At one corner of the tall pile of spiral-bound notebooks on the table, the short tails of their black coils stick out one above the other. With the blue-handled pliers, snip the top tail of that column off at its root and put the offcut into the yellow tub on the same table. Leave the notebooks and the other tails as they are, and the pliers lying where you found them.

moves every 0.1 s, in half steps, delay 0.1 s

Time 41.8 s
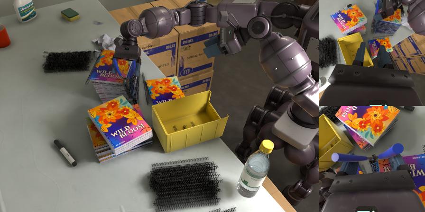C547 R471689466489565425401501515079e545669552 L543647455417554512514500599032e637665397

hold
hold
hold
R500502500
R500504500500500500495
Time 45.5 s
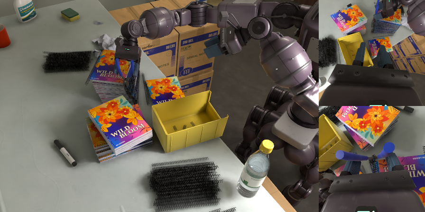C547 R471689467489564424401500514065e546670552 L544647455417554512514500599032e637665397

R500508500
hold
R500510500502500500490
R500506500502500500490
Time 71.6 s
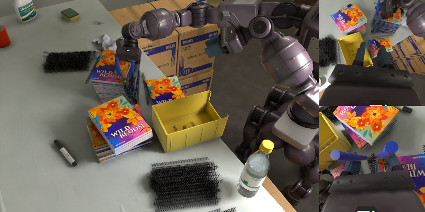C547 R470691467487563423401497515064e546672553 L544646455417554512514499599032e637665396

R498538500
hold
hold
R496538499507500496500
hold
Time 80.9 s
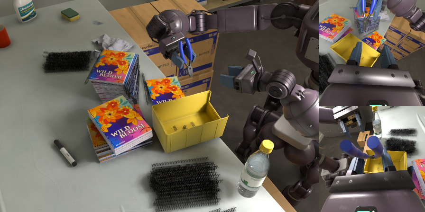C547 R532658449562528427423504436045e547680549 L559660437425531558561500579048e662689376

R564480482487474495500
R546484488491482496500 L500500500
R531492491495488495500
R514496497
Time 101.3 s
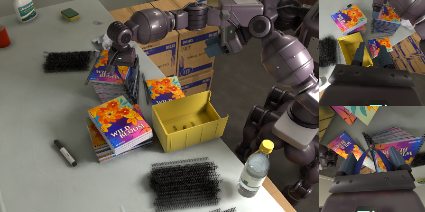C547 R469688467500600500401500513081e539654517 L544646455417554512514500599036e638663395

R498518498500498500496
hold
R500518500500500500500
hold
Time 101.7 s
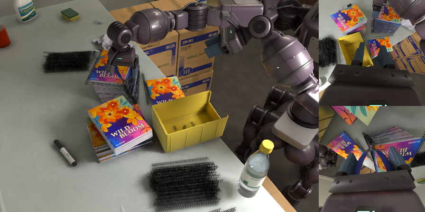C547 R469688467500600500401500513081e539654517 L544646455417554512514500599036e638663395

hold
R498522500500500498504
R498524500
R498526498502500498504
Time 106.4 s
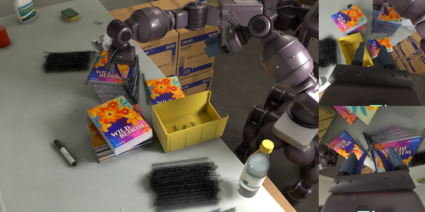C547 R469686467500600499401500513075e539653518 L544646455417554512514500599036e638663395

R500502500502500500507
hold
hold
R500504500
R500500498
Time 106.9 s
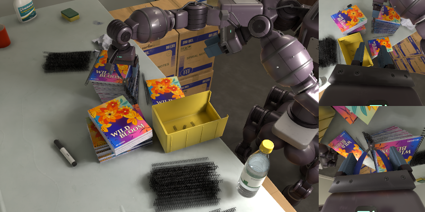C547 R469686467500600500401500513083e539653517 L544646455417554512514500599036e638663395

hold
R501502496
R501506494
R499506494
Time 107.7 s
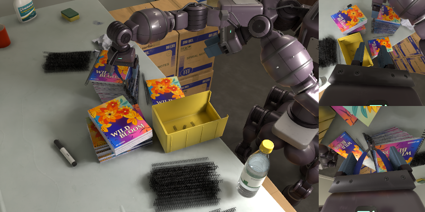C547 R469687466500600500401500513083e539653516 L544646455417554512514500599036e638663395

hold
hold
hold
R498510498500500500497
R498512500
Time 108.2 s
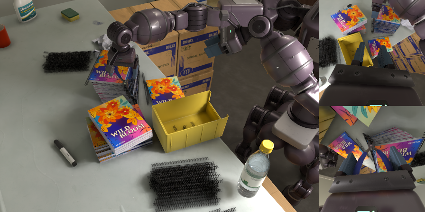C547 R469688466500600500401500513083e539654516 L544646455417554512514500599036e638663395

R500512500
hold
R500512500500500500497
hold
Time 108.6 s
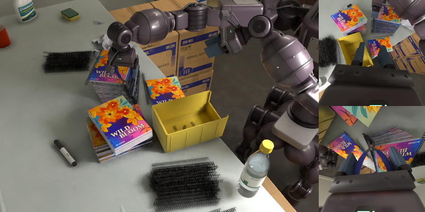C547 R469688466500600500401500513082e539654517 L544646455417554512514500599036e638663395

R498512500500500498497
hold
hold
hold
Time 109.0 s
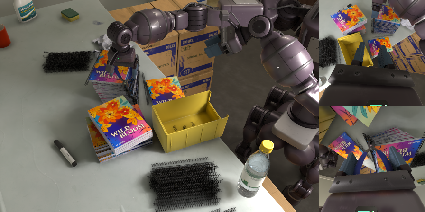C547 R469688466500600499401500513081e539654516 L544646455417554512514500599036e638663395

R500516500500500500495
R500518500
R498520500
hold
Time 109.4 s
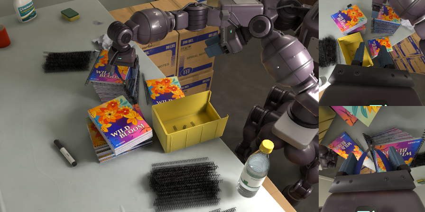C547 R469688466499600499401500513079e539654517 L544646455417554512514500599036e638663395

R498520498502500498495
hold
hold
R498524500500500500504
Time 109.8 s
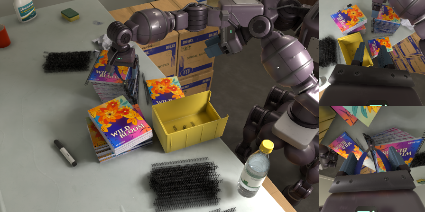C547 R469688466500600499401500513079e539654516 L544646455417554512514500599036e638663395

R498528500
hold
hold
hold
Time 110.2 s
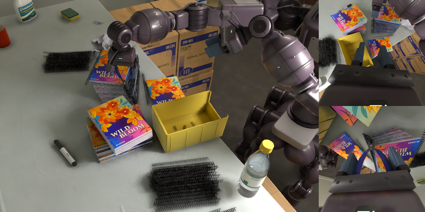C547 R469688466499600499401500513078e539654516 L544646455417554512514500599036e638663395

hold
R498532500502500500490
R498536500
hold
hold
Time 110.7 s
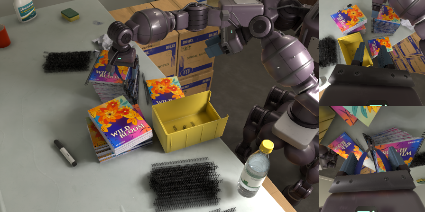C547 R469688466499600499401499513078e539654517 L544646455417554512514500599036e638663395

hold
R498534498502500498490
R498534498502500498490
R498534498502500498490
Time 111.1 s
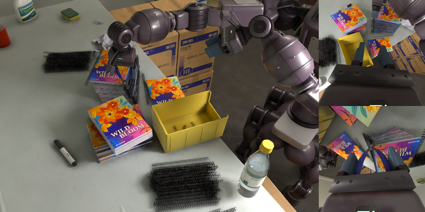C547 R469688466499600500401499513076e539654517 L544646455417554512514500599036e638663395

hold
hold
R498532500
R498530500
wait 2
R498526498500500498504
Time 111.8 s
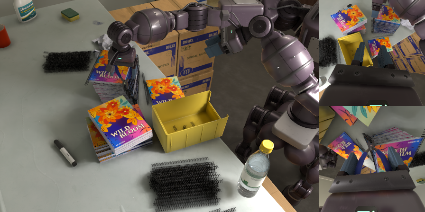C547 R469688466499600500401499513076e539654516 L544646455417554512514500599036e638663395

R498524498
hold
R498528498502500498504
hold
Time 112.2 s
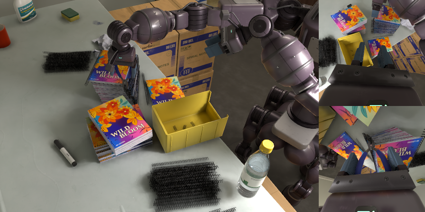C547 R469687466499600499401499513075e539654516 L544646455417554512514500599036e638663395

hold
hold
hold
R500524498500500500505
R500520500
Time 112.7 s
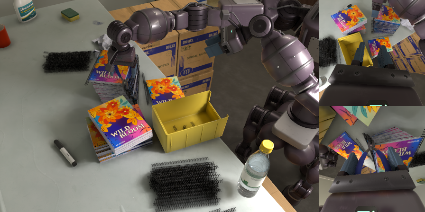C547 R469687466500600499401500513075e539654516 L544646455417554512514500599036e638663395

hold
R498520498
R498520498502500498500
hold
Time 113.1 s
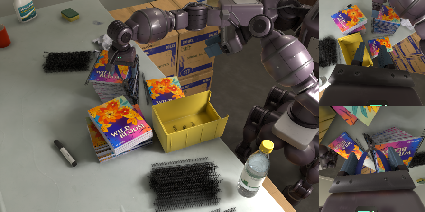C547 R469687466499600499401499513075e539654517 L544646455417554512514500599036e638663395

hold
hold
R500516500500500500507
R500512500
hold
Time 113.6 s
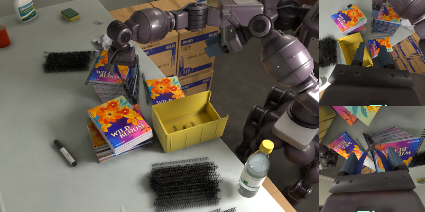C547 R469687466500600499401500513075e539653517 L544646455417554512514500599036e638663395

hold
hold
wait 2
R500508498502500498508
R500506498
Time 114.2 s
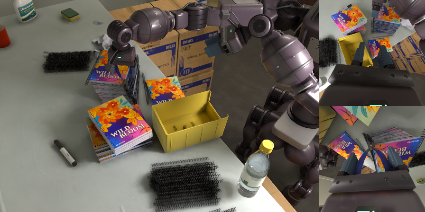C547 R469687466499600499401500513075e539653517 L544646455417554512514500599036e638663395

R500506498
R500508500500500500508
hold
hold
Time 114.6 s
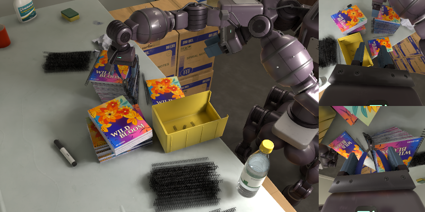C547 R469686466500600500401500513075e539653516 L544646455417554512514500599036e638663395

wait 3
R500504500500500500511
R500502500
hold
R500502500
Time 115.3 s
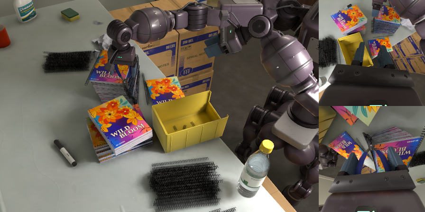C547 R469686466500600500401500513074e539653517 L544646455417554512514500599036e638663395

hold
R500502498
R501502496500500500497
R501504494
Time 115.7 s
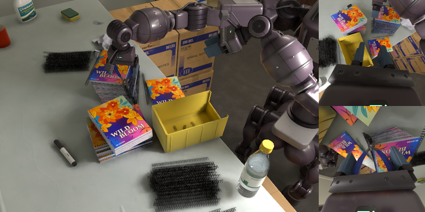C547 R469686466500600500401500513086e539653517 L544646455417554512514500599036e638663395

R501506494500500500496
R499508496500500498509
R500510498
R500510498
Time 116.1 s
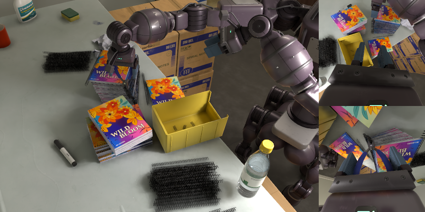C547 R469687465500600499401500513082e539653516 L544646455417554512514500599036e638663395

R500512500
R500512500
hold
hold
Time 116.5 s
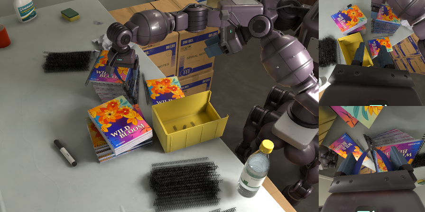C547 R469688465500600499401500513086e539654515 L544646455417554512514500599036e638663395

hold
hold
R500508500500500500497
hold
hold
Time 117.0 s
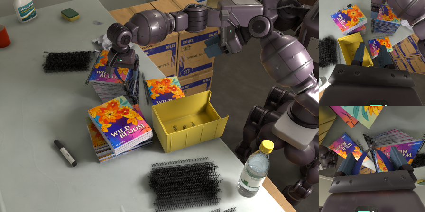C547 R469688465500600499401500513085e539654515 L544646455417554512514500599036e638663395

R498508500502500500497
hold
hold
hold
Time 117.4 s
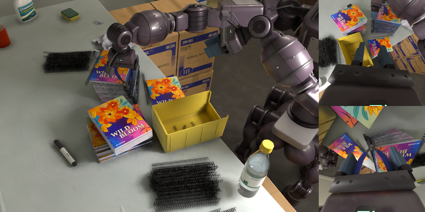C547 R469688465500600500401500513083e539654515 L544646455417554512514500599036e638663395

R500510502500500500497
hold
R498510500500500500497
R498510500
hold
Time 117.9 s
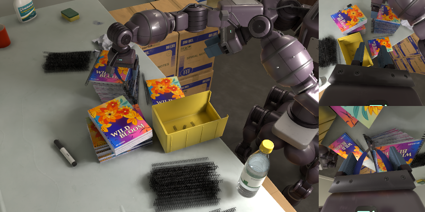C547 R469688465500600499401500513082e539654515 L544646455417554512514500599036e638663395

hold
R500516500500500500495
R498522500
hold
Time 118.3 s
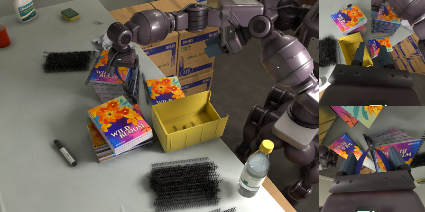C547 R469688465499600499401499513080e539654516 L544646455417554512514500599036e638663395

R498524500502500498500
R498524500502500498495
hold
R498524500500500498505
hold
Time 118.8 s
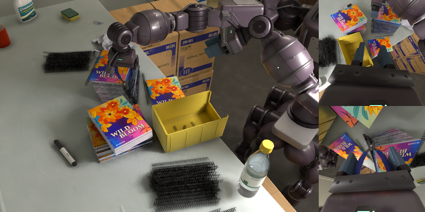C547 R469688465499600499401500513079e539654515 L544646455417554512514500599036e638663395

R498526500502500498490
R498534500
R498544498502500500490
R498546500502500498490
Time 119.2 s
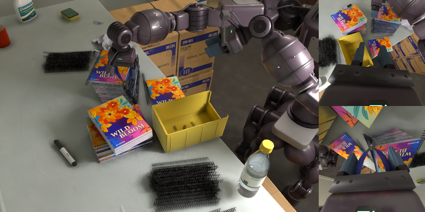C547 R469687465499600499401500513076e539654515 L545646455417554512514500599036e638663395

R498546500502500498490
hold
hold
hold
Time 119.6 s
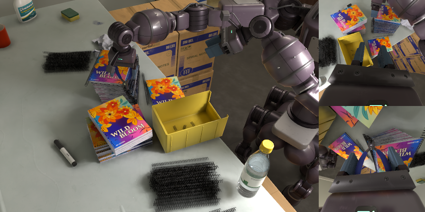C547 R469687465498600499401498513075e539654515 L545646455417554512514500599036e638663395

R496538499501500496510
R496530499501500496504
R498522498
R498514500500500498506
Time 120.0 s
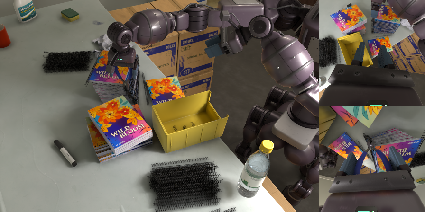C547 R469689465500600500401500513087e539654515 L544647455417555512514500599036e638663395

R500492502
R502494502
R500496498
R500494498
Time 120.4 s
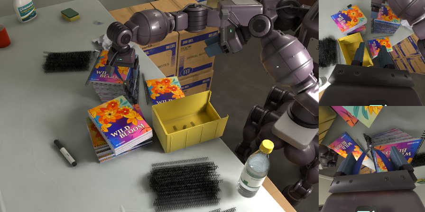C547 R469687465500600500401500513086e539654515 L544646455417554512514500599036e637663395

hold
R500502502
R499506504
R499506506
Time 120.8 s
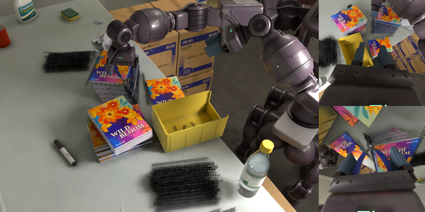C547 R469686465500600500401500513086e539653515 L544646455417554512514500599036e637662395

R501506506
R503508503
R500512502
R500514500
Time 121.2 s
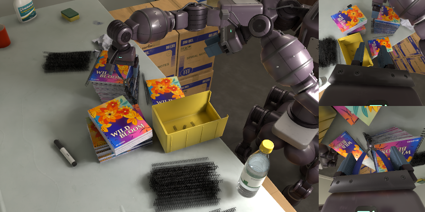C547 R469687466500600500401500513086e539654517 L544646455417554512514500599036e638662395

R500512500
R500510500
hold
hold
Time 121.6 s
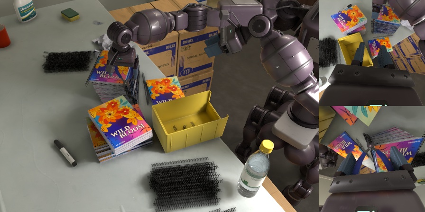C547 R469688466500600500401500513086e539654517 L544646455417554512514500599036e638663395

R500504500500500500497
R500504500500500500496
R500504500500500500509
hold
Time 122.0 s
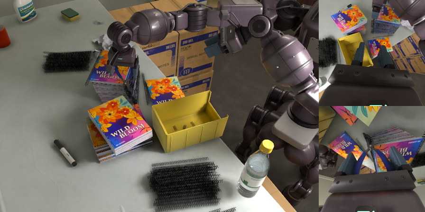C547 R469688466500600499401500513083e539655517 L544646455417554512514500599036e638663395

hold
R500504498500500500504
R500500498
hold
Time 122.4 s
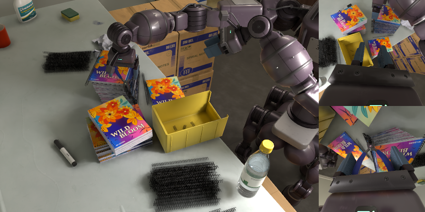C547 R469689466500600499401500513087e539655517 L544646455417555512514500599036e638663395

R500500500
R500504500
R500508498
hold
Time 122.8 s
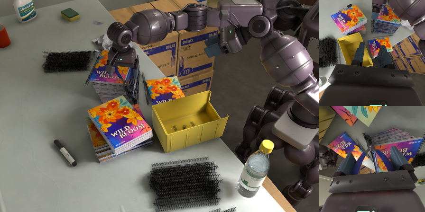C547 R469689466500600499401500513088e539655517 L544646455417554512514500599036e638663395

hold
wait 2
R500502500500500500490
R500502500500500500490
R500504500500500500490
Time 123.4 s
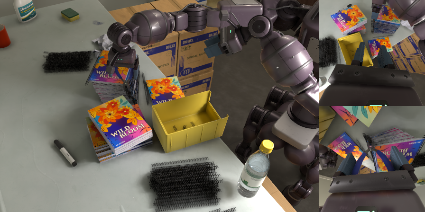C547 R469689466500600499401500513087e539655517 L544646455417554512514500599036e638663395

R500506500502500500490
R498512500502500498490
hold
hold
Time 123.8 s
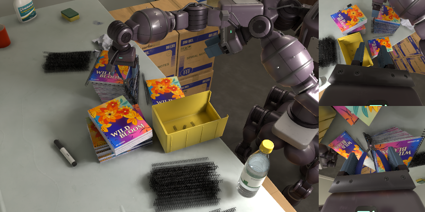C547 R469687466500600500401500512075e539654516 L544646455417554512514500599036e638663395

R500518500500502500500
R500520498500502500493
Re499500506
R498520498
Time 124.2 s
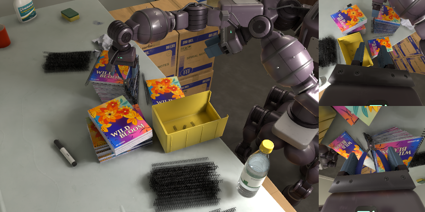C547 R469687466500600500401500513074e539654517 L544646455417554512514500599036e638663395

hold
hold
R498514500500500500511
R498510500
R498508498
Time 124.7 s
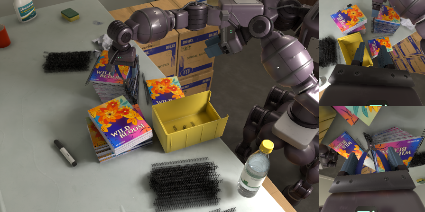C547 R470687466500600500401500513074e539653517 L544646455417554512514500599036e638663395

hold
hold
R498502500
R500500502
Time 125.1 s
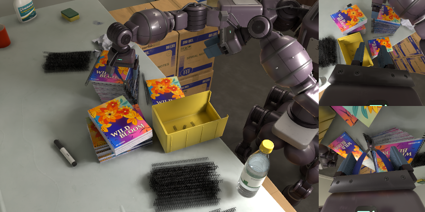C547 R469688465500600500401500513086e538653517 L544646455417555512514500599036e637663395

R500508500
hold
hold
hold
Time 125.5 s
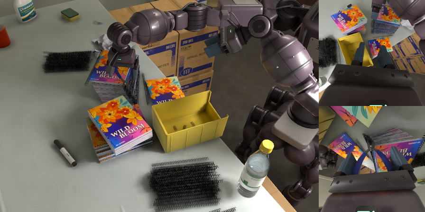C547 R469689465500600500401500513086e539654517 L544646455417554512514500599036e637663395

hold
hold
R498506500
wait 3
R500508500500500500495
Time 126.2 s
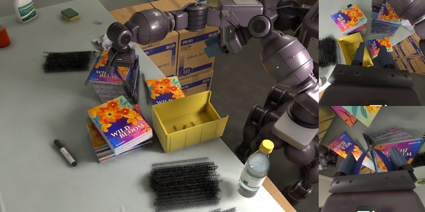C547 R469689466500600500401500513086e539654517 L544646455417554512514500599036e638663395

R500512500
R500514500
R500516498
R498516498
R498518498500500500495
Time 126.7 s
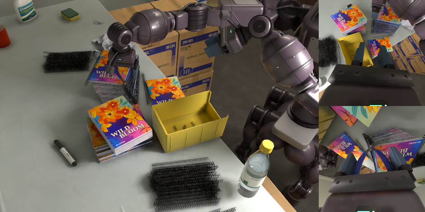C547 R469689466500600499401500513083e539654517 L544646455417554512514500599036e638663395

hold
hold
hold
R498518498502500500495
hold
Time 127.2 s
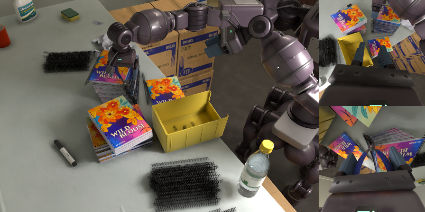C547 R469689466500600499401500513081e539654517 L544646455417554512514500599036e638663395

R498520498500498500505
R498520500
R498520500500500500505
hold
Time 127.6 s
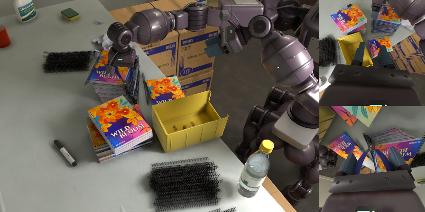C547 R469688466500600499401500513081e539654516 L544646455417554512514500599036e638663395

hold
R498516498500500498508
R498514498
hold
hold
